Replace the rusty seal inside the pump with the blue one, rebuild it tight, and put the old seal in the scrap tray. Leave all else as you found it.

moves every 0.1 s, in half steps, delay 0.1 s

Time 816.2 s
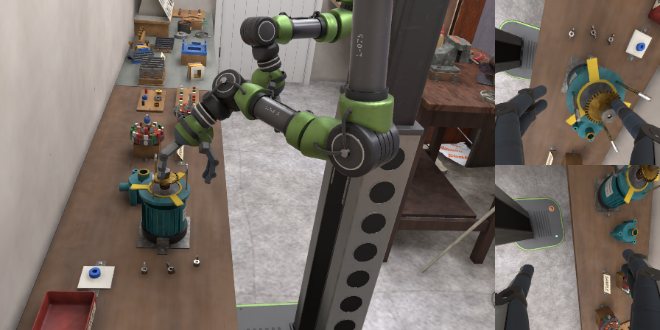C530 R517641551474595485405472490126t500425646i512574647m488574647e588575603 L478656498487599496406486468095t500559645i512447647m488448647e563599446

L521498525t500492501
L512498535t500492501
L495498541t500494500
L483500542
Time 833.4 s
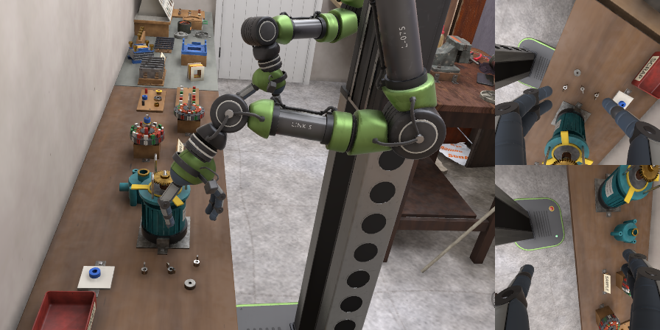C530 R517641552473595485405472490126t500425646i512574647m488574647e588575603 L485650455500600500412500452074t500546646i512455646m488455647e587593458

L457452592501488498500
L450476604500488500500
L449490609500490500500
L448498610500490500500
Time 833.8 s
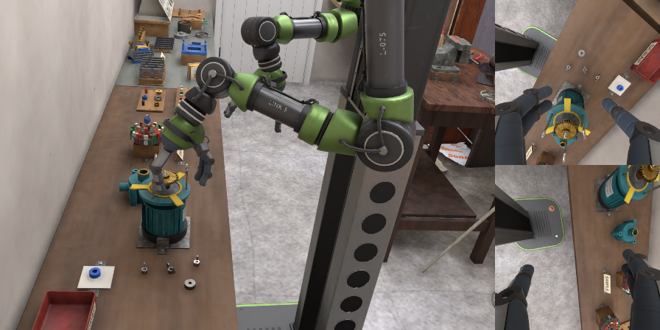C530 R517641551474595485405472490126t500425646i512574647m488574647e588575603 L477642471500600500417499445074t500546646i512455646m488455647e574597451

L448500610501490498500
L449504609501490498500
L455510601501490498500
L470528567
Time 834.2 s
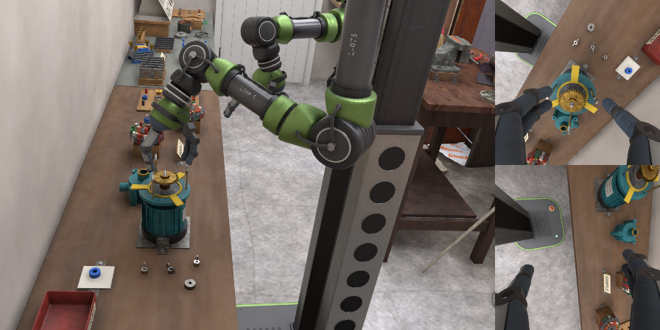C530 R517641552474595485405472490126t500425646i512574647m488574647e588575603 L468642492500600500420500440074t500546646i512455646m488455647e556600456

L488548531502496501500
L499560504
L502560497
L502552497
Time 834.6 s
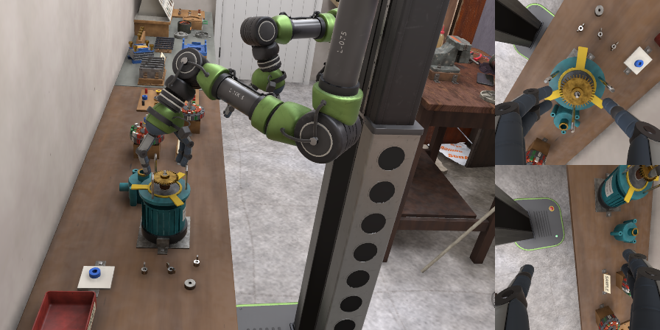C530 R517641552474595485405472490126t500425646i512574647m488574647e588575603 L465651498500600500422500438074t500546646i512455646m488455647e549601460

L501540498
L500524500
hold
hold
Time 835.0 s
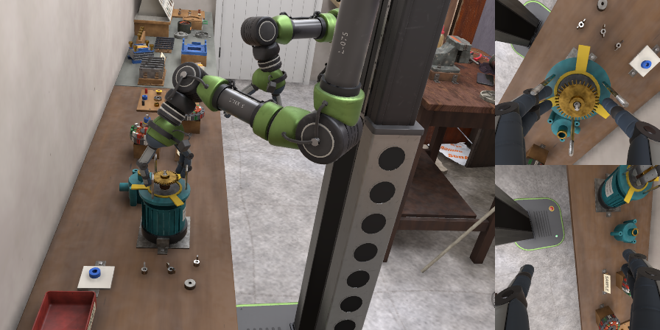C530 R517641552474595485405472490126t500425646i512574647m488574647e588575603 L465657498500600500422500438074t500546646i512455646m488455647e550601459

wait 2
Lt500495500i500505500m500505500
hold
L501498498t500495500i500505500m500505500
Lt500495500i500505500m500505500
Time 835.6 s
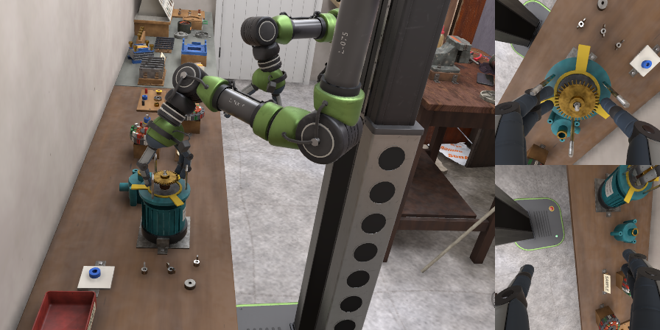C530 R517641552474595485405472490126t500425646i512574647m488574647e588575603 L465658498500600500422500438067t500542646i512458646m488458647e550601459

Lt500495500i500505500m500505500
L501500498t500495500i500505500m500505500
Lt500499500i500501500m500501500
Lt500493499i500505500m500505499
Lt500487498i500510499m500510499
Lt500482496i500513498m500513498
Lm500513498
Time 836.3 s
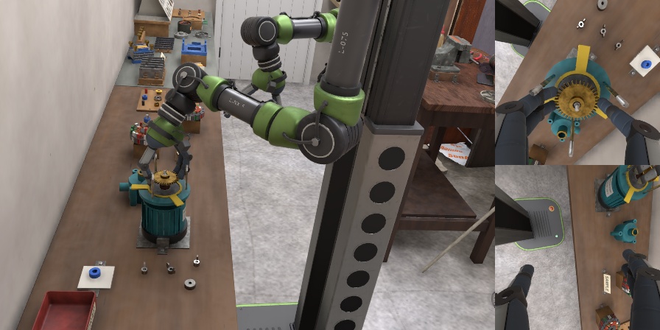C530 R517641552474595485405472490126t500425646i512574647m488574647e588575603 L465657498500600500422500438058t500537645i512463646m488463647e550601459

Lt500483497i500514498m500515498
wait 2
L501488498
L501476498
L501466498
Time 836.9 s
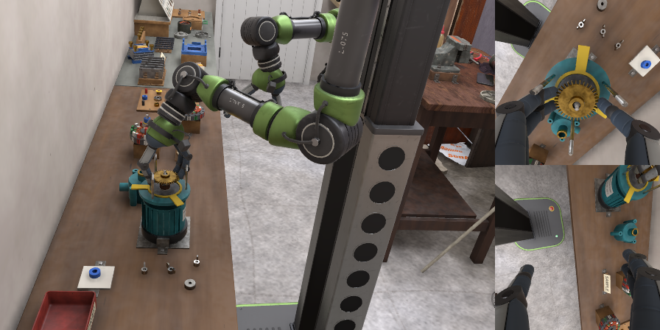C530 R517641552474595485405472490126t500425646i512574647m488574647e588575603 L465656498500600500422500438057t500537645i512463646m488463647e550601459

L500460500
L500446503
L495432511
L478442541
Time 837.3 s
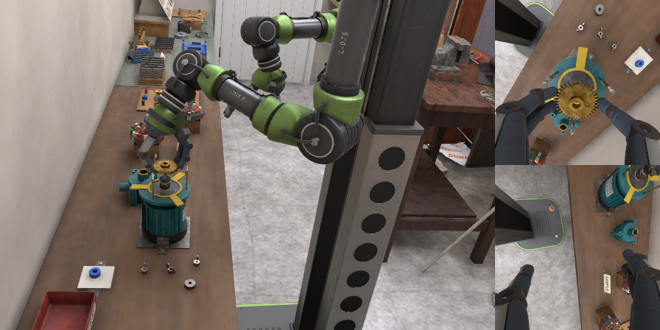C530 R517641552474595485405472490126t500425646i512574647m488574647e588575603 L465648498500600500422500438057t500537645i512463646m488463647e550601459

L460462573
L447484598
L441494607
L438500611
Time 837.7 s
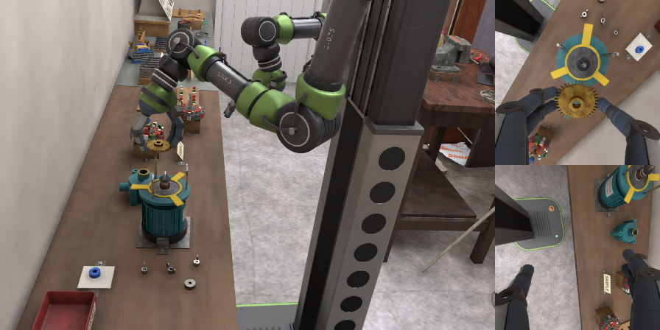C530 R517641552474595485405472490126t500425646i512574647m488574647e588575603 L458642511500600500422500438057t500537645i512463646m488463647e540600467

L442506609
L447528598
L455556583
L470586555
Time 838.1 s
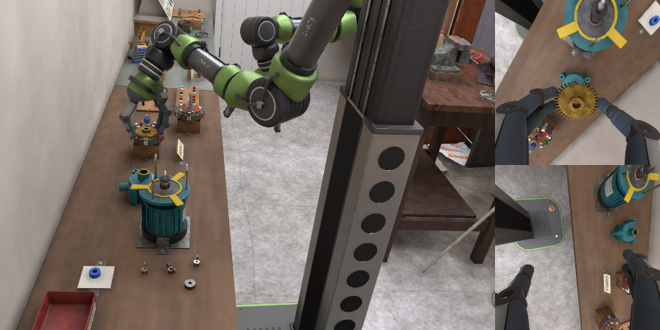C530 R517641552474595485405472490126t500425646i512574647m488574647e588575603 L447645531500600499422500438057t500537645i512463646m488463647e525595481

L486608530
L497620508
L501618498
L502598497
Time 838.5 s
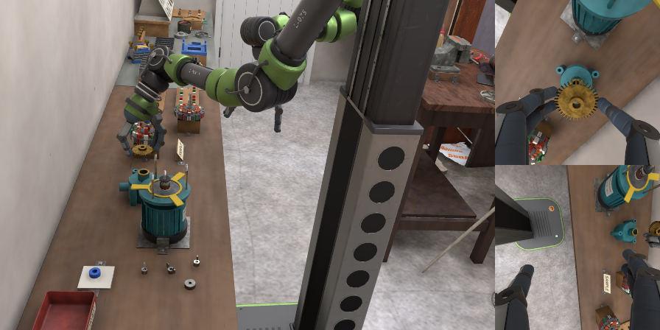C530 R517641552474595485405472490126t500425646i512574647m488574647e588575603 L444665537500600500422500438057t500537645i512463646m488463647e519591489

L502574497
L502546497
L502528497
hold
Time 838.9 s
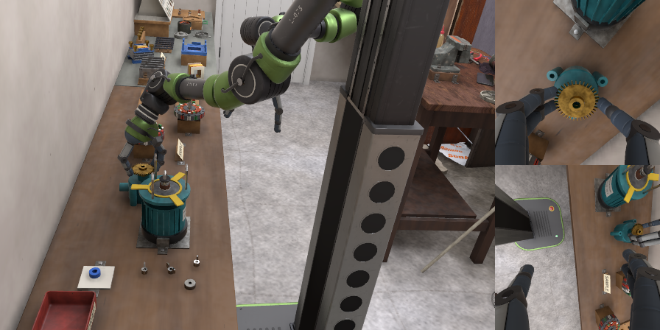C530 R517641552474595485405472490126t500425646i512574647m488574647e588575603 L444678536500600500422500438057t500537645i512463646m488463647e515588492

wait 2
Lt500487498i500511498m500511498
Lt500496500i500504500m500504500
Lt500501500i500499500m500499500
Lt500502500i500498500m500498500
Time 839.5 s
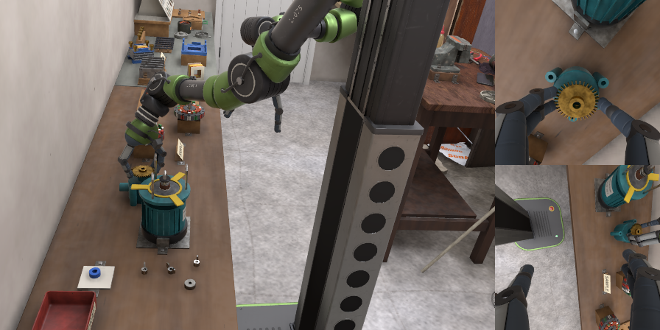C530 R517641552474595485405472490126t500425646i512574647m488574647e588575603 L444679536500600500422500438059t500538645i512463647m488462647e515588493

Lt500503500i500497500m500497500
Lt500503500i500496500m500496500
hold
Lt500502500m500498500
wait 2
L501496498
L501488498
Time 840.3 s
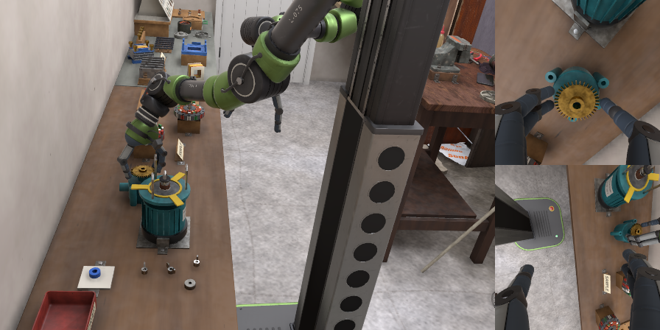C530 R517641552474595485405472490126t500425646i512574647m488574647e588575603 L444679536500600500422500438067t500542645i512458647m488458647e515588493

L501480498
L501474498
L502474497
L504482498
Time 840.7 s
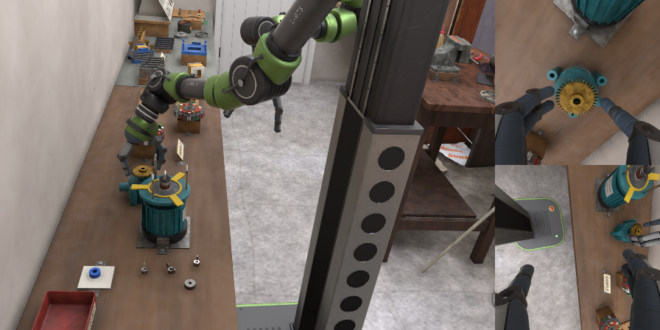C530 R517641552474595485405472490126t500425646i512574647m488574647e588575603 L444677536500600500422500438067t500543645i512458647m488458647e516589492

L503490500
hold
hold
hold
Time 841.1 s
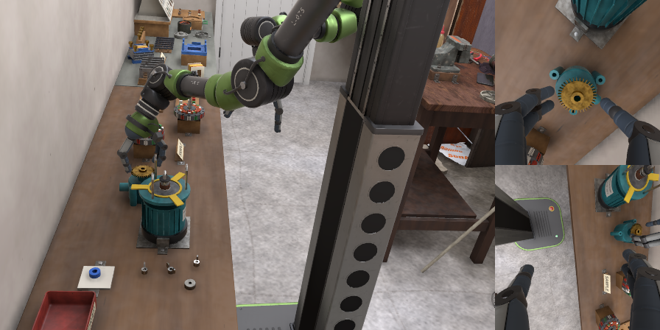C530 R517641552474595485405472490126t500425646i512574647m488574647e588575603 L444674536500600500422500438067t500543645i512458647m488458647e517589491

L501456498t500496500i500504500m500504500
L501414498t500488500i500512500m500512500
L503384495t500488500i500512500m500512500
L507382487t500488500i500512500m500512500
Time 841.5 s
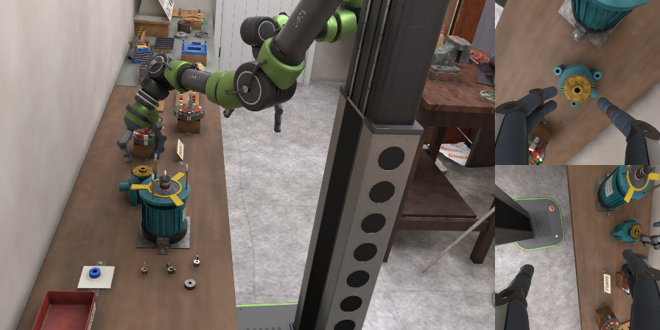C530 R517641552474595485405472490126t500425646i512574647m488574647e588575603 L444664537500600500422500438054t500535646i512465647m488465647e518591489

L516390470t500497500i500502500m500502500
L527404448t500492498i500506499m500506499
L543432423t500499500i500501500m500502500
L553460405t500493499i500506499m500506499
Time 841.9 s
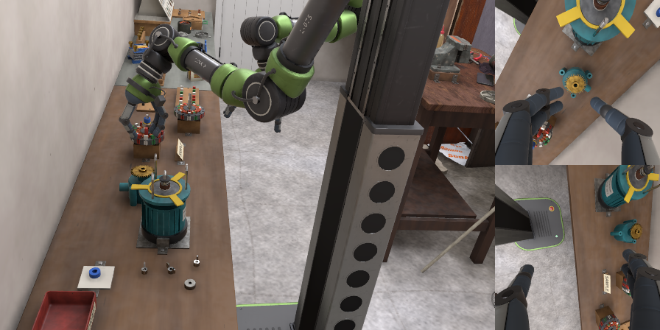C530 R517641552474595485405472490126t500425646i512574647m488574647e588575603 L447645531499600501422500438037t500526645i512473646m488473647e523594484

L558484394t500500501i500502500m500502500
L558494391t500496499i500504499m500504499
L559498393t500502501i500500501m500500501
L557502396
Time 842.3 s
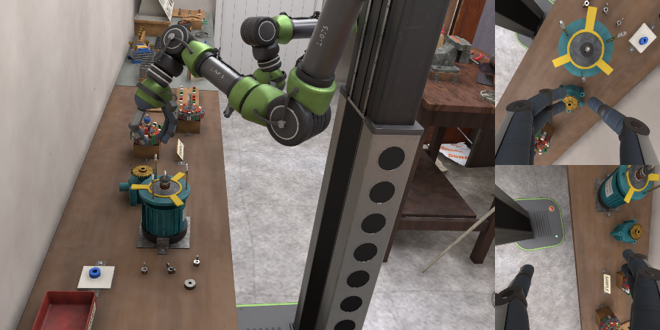C530 R517641552474595485405472490126t500425646i512574647m488574647e588575603 L456642515500600501422500438031t500524645i512476646m488476646e535599471

L545518417
L532536442t500501500
L516552470
L507560487
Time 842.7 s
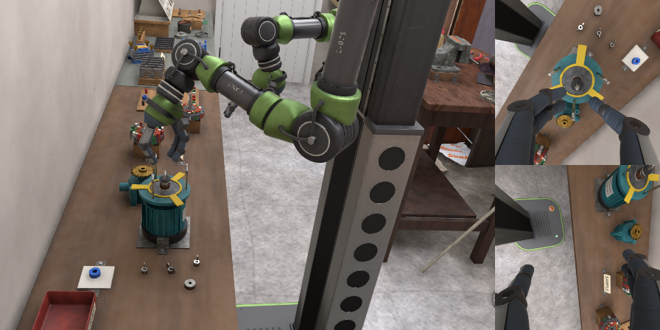C530 R517641552474595485405472490126t500425646i512574647m488574647e588575603 L465646498500600501422500438033t500525646i512475647m488475647e548601461

L502560497
L500558500m500500499
L500550500
L501540498
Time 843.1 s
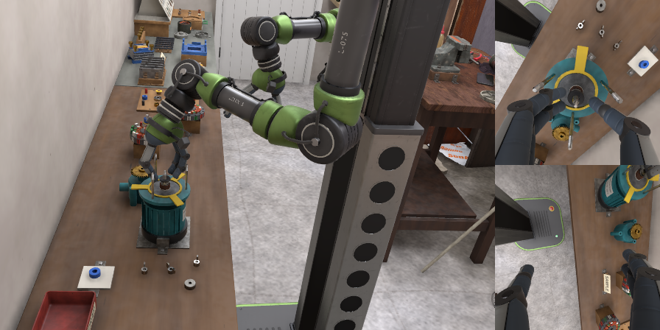C530 R517641552474595485405472490126t500425646i512574647m488574647e588575603 L465657497500600500422500438033t500526645i512475647m488475647e550601459

L501522498
hold
hold
hold
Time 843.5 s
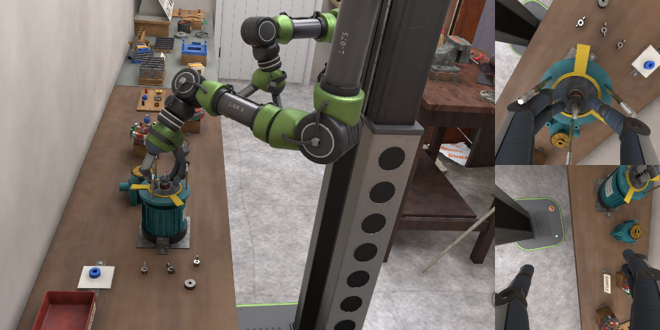C530 R517641552474595485405472490126t500425646i512574647m488574647e588575603 L465661497500600500422500438033t500526645i512475647m488475646e550601459

Lt500495500i500506500m500504500
L500500500
Lt500495500i500506499m500504500
Lt500495500i500506499m500504500
Lt500495500i500505500m500504500
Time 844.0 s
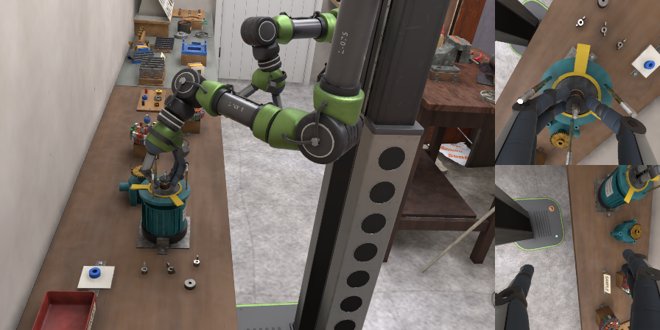C530 R517641552474595485405472490126t500425646i512574647m488574647e588575603 L465661498500600500422500438023t500520645i512481647m488479646e550601459

Lt500495500i500504500m500504500
Lt500495500i500499500m500504500
Lt500501500m500504500
Lt500498499i500503499m500501500
Lt500494498i500506499m500503499
Li500505499
